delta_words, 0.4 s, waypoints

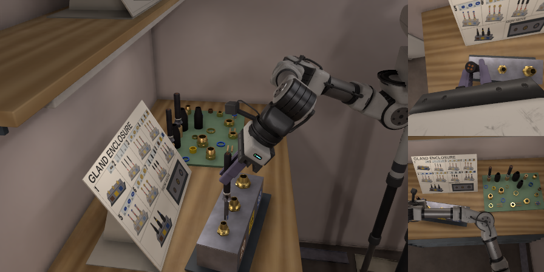R 43 459 636, -57 82 4, 8 0 100, 15. Base. Camera 708, -1 49 87, 100 1 0

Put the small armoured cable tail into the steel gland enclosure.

R right 1 down 1 near 5 tipaway 0 close 15
